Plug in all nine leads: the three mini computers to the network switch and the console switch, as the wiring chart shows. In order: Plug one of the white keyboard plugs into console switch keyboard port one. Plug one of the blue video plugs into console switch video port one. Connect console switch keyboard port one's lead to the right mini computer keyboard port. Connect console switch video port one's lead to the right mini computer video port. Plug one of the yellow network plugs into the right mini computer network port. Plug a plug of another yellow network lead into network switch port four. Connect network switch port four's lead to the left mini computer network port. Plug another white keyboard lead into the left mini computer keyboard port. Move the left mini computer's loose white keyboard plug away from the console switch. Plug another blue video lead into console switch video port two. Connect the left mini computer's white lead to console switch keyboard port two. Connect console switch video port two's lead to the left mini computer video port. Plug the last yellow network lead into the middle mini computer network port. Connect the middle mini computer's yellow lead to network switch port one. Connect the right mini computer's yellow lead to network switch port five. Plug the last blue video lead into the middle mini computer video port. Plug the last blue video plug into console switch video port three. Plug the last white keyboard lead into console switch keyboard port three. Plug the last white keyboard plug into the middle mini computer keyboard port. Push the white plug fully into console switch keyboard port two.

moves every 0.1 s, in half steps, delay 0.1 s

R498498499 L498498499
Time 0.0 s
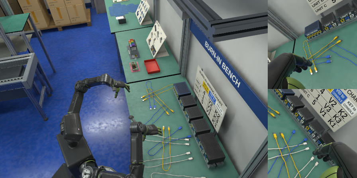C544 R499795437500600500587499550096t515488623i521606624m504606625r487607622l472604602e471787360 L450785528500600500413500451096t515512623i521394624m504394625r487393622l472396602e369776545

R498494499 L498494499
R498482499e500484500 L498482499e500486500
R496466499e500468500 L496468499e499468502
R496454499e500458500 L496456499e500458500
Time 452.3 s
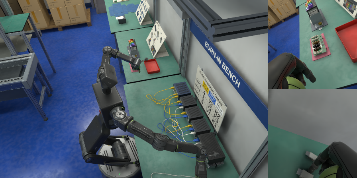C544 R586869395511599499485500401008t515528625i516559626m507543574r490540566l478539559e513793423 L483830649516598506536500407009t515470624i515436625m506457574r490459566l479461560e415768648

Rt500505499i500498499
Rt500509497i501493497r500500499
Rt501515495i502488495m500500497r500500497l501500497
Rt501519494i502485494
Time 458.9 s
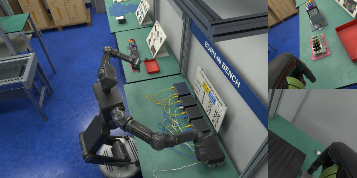C544 R590852417508600498520496402005t516531624i516557626m507545563r490543556l478542550e510784419 L483830648516598506536500407009t515470624i515436625m506457574r490459566l479461560e415768648

R505498503
R506498501t502515496i503485494
R504496501
R504496503
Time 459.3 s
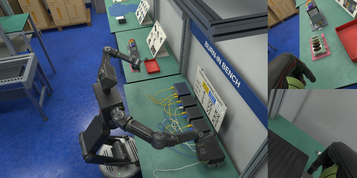C544 R591852417508600498520496402005t515531625i516556626m507545563r490543556l478542550e511784420 L483830648516598506536500407009t515470624i515436625m506457574r490459566l479461560e415768648

hold
R502498502
hold
hold
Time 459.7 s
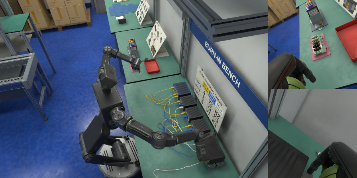C544 R591852417508600498520496402005t515531625i517557626m507545563r490543556l478542550e511784421 L483830648516598506536500407009t515470624i515436625m506457574r490459566l479461560e415768648

hold
R501498504500504498500t504519494i503481492l501500501
R501498506501510496500t505528489i504472486r500500501
R502498509501512496500t506531487i504469483
R506496511500510498500i502468482
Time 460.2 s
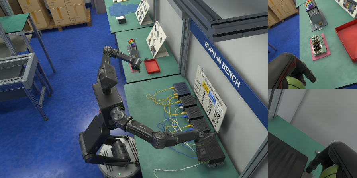C544 R591852417509600497515496401003t514533624i520557626m507545563r490543556l478542551e512784422 L483830648516598506536500407009t515470624i515436625m506457574r490459566l479461560e415768648

R506496509500510498500t508529488r500500499
R506496509500508498500t509530488i506470484
R507498507500508498500
R509498508500506498500
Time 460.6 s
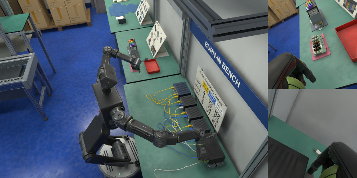C544 R592852418510599496507496400003t512532624i516557626m507545563r490543556l478542551e514785425 L483830648516598506536500407009t515470624i515436625m506457574r490459566l479461560e415768648

hold
Rt510530487
hold
hold
R507498506500502498500t511532486i507467482
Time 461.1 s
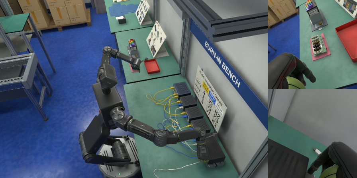C544 R592852418510599496505496400003t512533624i516557626m507545563r490543556l478542551e515785425 L483830648516598506536500407009t515470624i515436625m506457574r490459566l479461560e415768648

R509498508501506496500l500500499
R511500508501508496500
R513500509501506496500
hold
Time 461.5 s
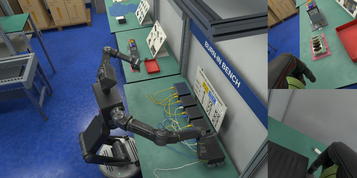C544 R593852418510599496500496400003t512533624i516557626m507545563r490543556l478542551e516785427 L483830648516598506536500407009t515470624i515436625m506457574r490459566l479461560e415768648

R515500507502502498500
hold
R513500509501500496500t513532485
hold
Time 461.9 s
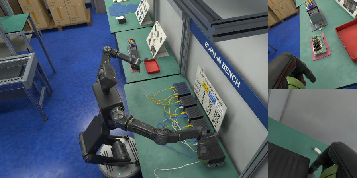C544 R593852418511599496498496400003t512533624i516557626m507545563r490543556l478542550e517786428 L483830648516598506536500407009t515470624i515436625m506457574r490459566l479461560e415768648

hold
hold
hold
R505496503500490500500t507516495i503482493
R504496501502482502500t499500500i500499500
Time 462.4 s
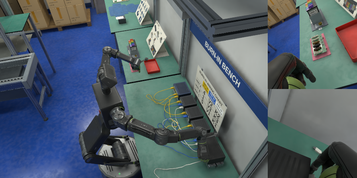C544 R594852419511599496498496400003t512533624i516557626m507545563r490543556l478542550e517786428 L483830648516598506536500407009t515470624i515436625m506457574r490459566l479461560e415768648

R502498500501480504500t500498500i500502500
R500498500499482504500t500496500i500504500
R498498500500488502500t502494500i499507499m500500502r500499502l500499501
R496496499500494500500t503493500m500500504r500497503l500499503
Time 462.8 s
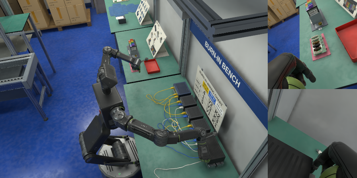C544 R594852418509600497512496401006t512532624i516561626m507545563r490543556l478542550e514785425 L483830649516598506536500407009t515470624i515436625m506457574r490459566l479461560e415768648

R494488499t504493501i499504500m500499504r500498506l501498506
R490476500t504494501i500501500m499499507r500499504
R472456496500504500500t503494501i500499500m499500504l500500502
R455444483502510500500t500500501m500501504r500501504l500500502
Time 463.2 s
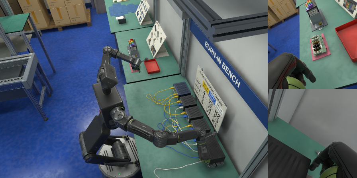C544 R593849418509600497514496401015t516525624i515566626m506544569r490540561l479539556e512783421 L483830648516598506536500407009t515470624i515436625m506457574r490459566l479461560e415768648

R449466441502516498500t499503500m500500502
R451498400502522498500t499504500m500500502
R455520381504524499500m500500502r500500502l501500502
R461530382504522499500m500500502r500499501e469510469
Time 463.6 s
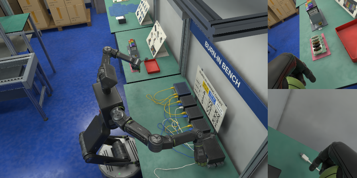C544 R582844403510600498501498400012t516527625i515565626m506544572r490541565l478539558e502783411 L483830648516598506536500407009t515470624i515436625m506457574r490459566l479461560e415768648

R468544404502520498500
R479550432500518498500l500500501
R487544465500512498500
R494532489500508498500
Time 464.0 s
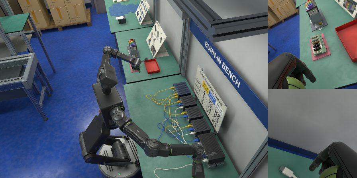C544 R577854384510599499486500401012t516528625i515565626m506544574r490540566l479539559e501786409 L483830648516598506536500407009t515470624i515436625m506457574r490459566l479461560e415768648

R498514502
hold
R498496502
hold
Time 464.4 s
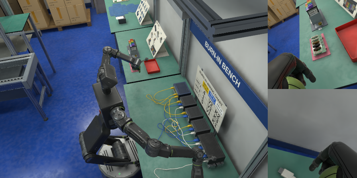C544 R577858384511599499484500401012t516528625i515565626m506544574r490540566l479539560e502787410 L483830648516598506536500407009t515470624i515436625m506457574r490459566l479461560e415768648

R500498500t499497500i500503500
R506504501
R514510501
R527520497t500499500
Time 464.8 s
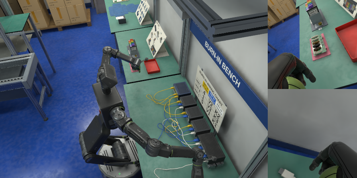C544 R577858384511599499484500401015t515526625i515567626m506544574r490540566l479539560e502787411 L483830648516598506536500407009t515470624i515436625m506457574r490459566l479461560e415768648

R535528497498498500500
R529528498
R515522499
R504518499
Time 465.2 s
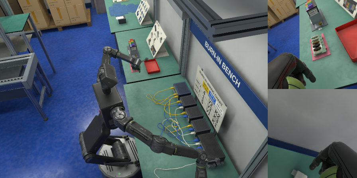C544 R584865383510599498485500401016t515525625i515568626m506544574r490540566l479539560e511793420 L483830648516599506536500407009t515470624i515436625m506457574r490459566l479461560e415768648

R498514500
R498510502
R498504502
R498500502
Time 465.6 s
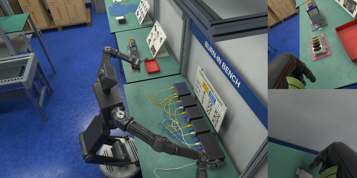C544 R585869383510599498485500401016t515525625i515568626m506544574r490540566l479539560e512795422 L483830648516598506536500407009t515470624i515436625m506457574r490459566l479461560e415768648

R498498500
hold
hold
hold
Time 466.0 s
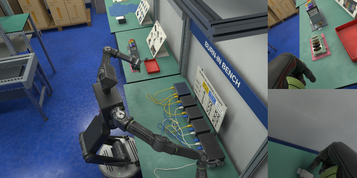C544 R585869383511599498485500401016t515525625i515568626m506544574r490540566l479539560e512795422 L483830648516598506536500407009t515470624i515436625m506457574r490459566l479461560e415768648

hold
R498500502t500506500i500494500
R496502501
Rt500506500i500494500
Rt500506500i501494500
Rt500507500i501494500
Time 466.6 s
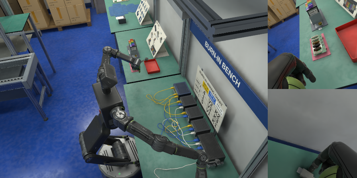C544 R585869384511599498485500401010t515528625i515562626m506544574r490540566l479539560e512795422 L483830649516598506536500407009t515470624i515436625m506457574r490459566l479461560e415768648

Rt500508499i501493500
Rt500510499i501493500
Rt500508498i500495498
Rt501514496i502490496m500500498r500500498l500500498
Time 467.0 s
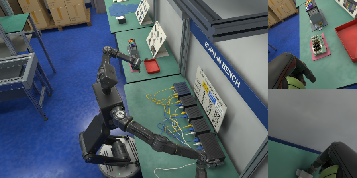C544 R585869384511599499485500401006t515530626i516557627m506544574r490540566l479539560e512794421 L483830649516598506536500407009t515470624i515436625m506457574r490459566l479461560e415768648

Rt501519493i502486493m500500497r500500497l501500497
Ri503486494m500500497
Rt502519494i503484494m500500497r500500497l501501497
Rm500500497r500500497
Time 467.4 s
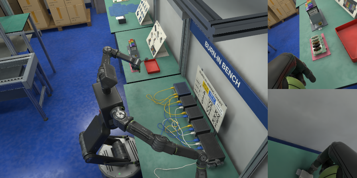C544 R585869384511599499485500401004t515531625i516557626m506544571r490540563l479539557e512795421 L483830649516598506536500407009t515470624i515436625m506457574r490459566l479461560e415768648

Rm500500497l500500498
Rm500500497r500500497l500500498
R496494497
R496484499m500500497r500501497l500501498
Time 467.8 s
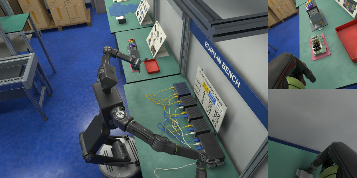C544 R584869383510599498485500401004t515532625i517557626m506544567r490540559l479540554e511794421 L483830648516598506536500407009t515470624i515436625m506457574r490459566l479461560e415768648

R493462505500498502500
R485438513501498504500m500500497l500501498
R475418522501496506500m500501498r500501498
R467406534502494509500
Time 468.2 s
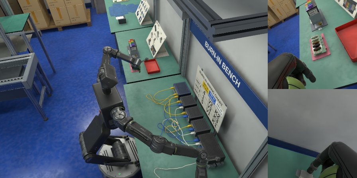C544 R583859385508600499486500401004t515532625i517557626m506544564r490541557l478541552e509790418 L483830648516598506536500407009t515470624i515436625m506457574r490459566l479461560e415768648

R465414550502494511500
R466426569500494508500m500500499r499502499
R470446588501494506500
R472466600501494504500e496482499
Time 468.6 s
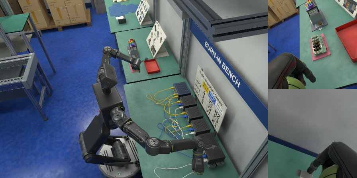C544 R575842397503600499491500400004t515532625i517557626m506545563r490543556l478541551e502782410 L483830648516598506536500407009t515470624i515436625m506457574r490459566l479461560e415768648

R473478605500494502500e507484507
R474482607500494500500e512486513
R473484611502494500500t503517495
R474488607502496502500
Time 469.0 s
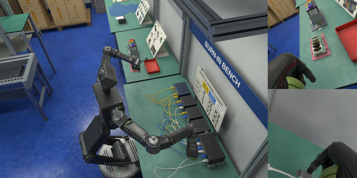C544 R570838420503600499496499400004t515532625i517557626m507545562r490543556l478541551e502779411 L483830648516598506536500407009t515470624i515436625m506457574r490459566l479461560e415768648

R476488609502496502500
R478490610502496500500
R480494608502496500500
R480496608500496502500
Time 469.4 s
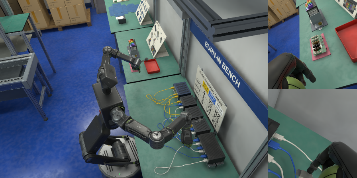C544 R565835446503600500499500400004t515532625i517557626m507545562r490543556l478541551e510776420 L483830648516598506536500407009t515470624i515436625m506457574r490459566l479461560e415768648

R482498609500496502500e542478566
R482500609502496500500t504518495e539472571
R482498607502496500500e535468579
R483500607500496500500e532472584
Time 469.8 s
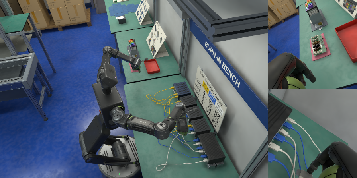C544 R561836470502600499502499400004t516532625i517557626m507545562r490543556l478541551e518771435 L483830649516598506536500407009t515470624i515436625m506457574r490459566l479461560e415768648

R483500607500496500500e529482588
R481504602500496500500e525488589
R485506587502496500500e516484581
R488510571e511490567
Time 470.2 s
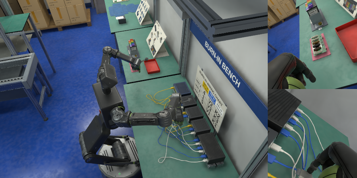C544 R558837490502600499505499400004t516532625i517558626m507545562r490543556l478541551e523768449 L483830649516598506536500407009t515470624i515436625m506457574r490459566l479461560e415768648

R490512559502498500500
R489514553
R492510539500498500500
R493506525
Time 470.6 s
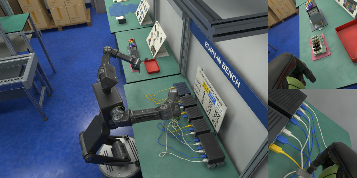C544 R556840503502600499506499400004t516532625i517558626m507545562r490543556l478541551e525768462 L483830649516598506536500407009t515470624i515436625m506457574r490459566l479461560e415768648

hold
R498500500
hold
R500498498
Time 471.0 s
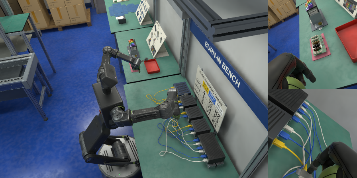C544 R556840506502600499507499400004t516532625i517558626m507545562r490543556l478541551e525769466 L483830649516598506536500407009t515470624i515436625m506457574r490459566l479461560e414768648

hold
hold
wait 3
R507500497500498498500
R515504499500494498500
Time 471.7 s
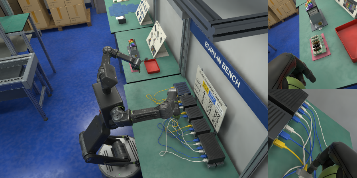C544 R556840506502600499507499400004t516532625i517558626m507545562r490543556l478541551e525769466 L483830649516598506536500407009t515470624i515436625m506457574r490459566l479461560e414768648

R529510500498492498500
R538516502499490496500
R538524502499490496500
R530528502500494498500
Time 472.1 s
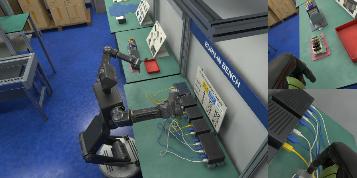C544 R563843506504600499513498401004t516532625i517558626m507545562r490543556l478541551e526771469 L483830649516598506536500407009t515470624i515436625m506457574r490459566l479461560e414768648

R522532500
R518532502
R518524502
R518512502
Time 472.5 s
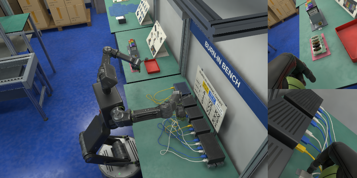C544 R568851507504600499515498401004t516532625i517558626m507545562r490543556l478541551e527776472 L483830649516598506536500407009t515470624i515436625m506457574r490459566l479461560e414768648

R514504501
R508500500
hold
R500498498
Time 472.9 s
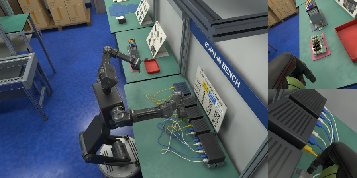C544 R571852508504600499515498401004t516532625i517558626m507545562r490543556l478541551e527777473 L483830649516598506536500407009t515470624i515436625m506457574r490459566l479461560e414768648

hold
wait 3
R499498496
R499500494
hold
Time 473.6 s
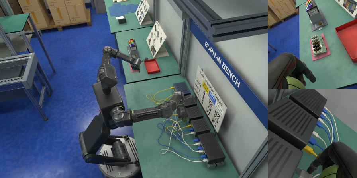C544 R571852508504600499515498401004t517532625i517558626m507545562r490543556l478541551e527777473 L483830649516598506536500407009t515470624i515436625m506457574r490459566l479461560e414768648

hold
hold
R498498500501500496500
R500498500501502494500
R502498500501504494500
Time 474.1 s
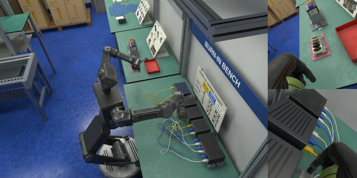C544 R572852508507600499514498401004t517532625i517558626m507545562r490543556l478541551e527777473 L483830649516598506536500407009t515470624i515436625m506457574r490459566l479461560e414768648

R504498501501504494500
R506498501
R508498500
R508498500
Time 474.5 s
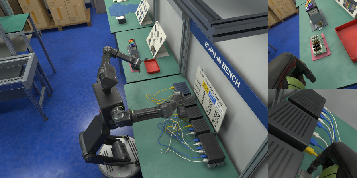C544 R573852508509600499512498401004t517532625i517558626m507545562r490543556l478541551e527778474 L483830649516598506536500407009t515470624i515436625m506457574r490459566l479461560e414768648

R508498500
Rt503517495i502482493
R504498499502500498500
hold
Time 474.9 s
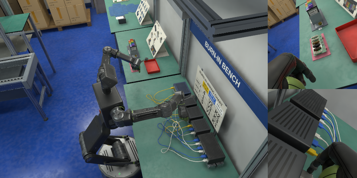C544 R574852508509600500512499401004t516532625i518558626m507545562r490543556l478541551e527778475 L483830649516598506536500407009t515470624i515436625m506457574r490459566l479461560e414768648

hold
hold
hold
hold
R502498500500502498500t505524491i503474488m500500501r500500501
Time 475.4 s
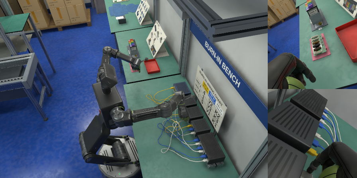C544 R574852508509600500512499401004t516532625i518558626m507545562r490543556l478541551e527778475 L483830649516598506536500407009t515470624i515436625m506457574r490459566l479461560e415768648

R502498500500504498500t506532486i505467482
R502498500500506498500
R504500501500508498500t506533486i507468483
R506498501500508498500m500500499r500500499
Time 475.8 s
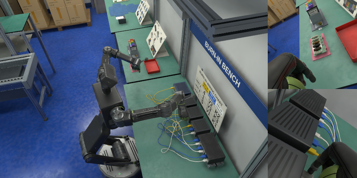C544 R575852509510599500509499400003t516533625i516557626m507545563r490543557l478541551e527779476 L483830649516598506536500407009t515470624i515436625m506457574r490459566l479461560e415768648

R508498500500506498500
R508498500501504496500
R508500500501504496500
R508500500
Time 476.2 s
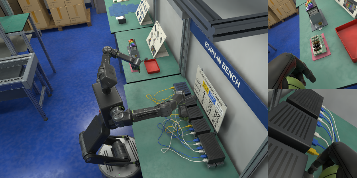C544 R575852509511599499505499400003t514533625i516557626m507545562r490543556l478541551e527780478 L483830649516598506536500407009t515470624i515436625m506457574r490459566l479461560e415768648

hold
hold
R508498500500502498500t508533485i507466481
R510498500500504498500t509534485i508465481
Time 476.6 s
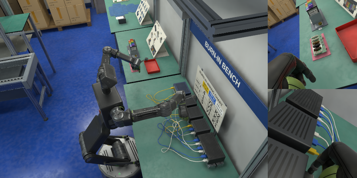C544 R575852509511599499504499400003t514533625i516557626m507545562r490543556l478541551e527780478 L483830649516598506536500407009t515470624i515436625m506457574r490459566l479461560e415768648

R510498502501504496500
R512498500501504496500i508466481
R514498501
R514500501503502496500
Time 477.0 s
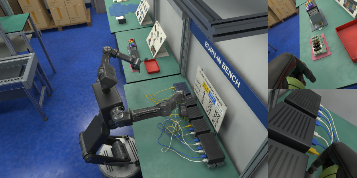C544 R576852510512599498501498400003t514533625i516558626m507545562r490543556l478541551e527780479 L483830649516598506536500407009t515470624i515436625m506457574r490459566l479461560e415768648

hold
hold
R508498500500500498500
hold
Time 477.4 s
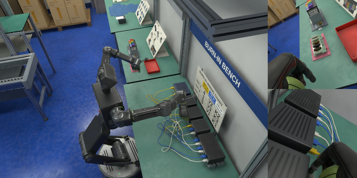C544 R577852510512599499500499400003t514534625i516558626m507545562r490543556l478541551e527781479 L483830649516598506536500407009t515470624i515436625m506457574r490459566l479461560e415768648

hold
R507498497500494500500t505518494i503481492
R505498495500488502500t500499500i500499500
R503498495500486502500t500498500i500502500
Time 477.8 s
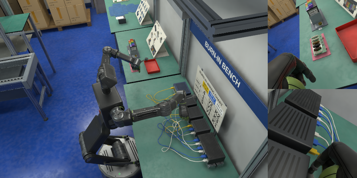C544 R577852510511599499503498400003t514533625i516558626m507545562r490543556l478541551e527780479 L483830649516598506536500407009t515470624i515436625m506457574r490459566l479461560e415768648

R501498494502488502500t501496500i500504500
R497498493502492502500t501492500i499509499m500500502r500499502l500499501
R495496495500494502500t502493499m500497504r500497503l501497503
R495488497i499505499m500499507r500499505l501498505
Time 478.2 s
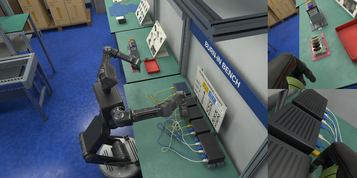C544 R577852509510600500510499401009t514529625i515563626m507545563r490543556l478541551e527779477 L483830649516599506536500407009t515470624i515436625m506457574r490459566l479461560e415768648

R490478498t501495500i500500499m500500504r500499503
R476458495500500498500i500499500m500500503r500500502
R463444482501500496500t500501500m500501504r500500502l500500502
R473452441501500496500t499503500r500500502
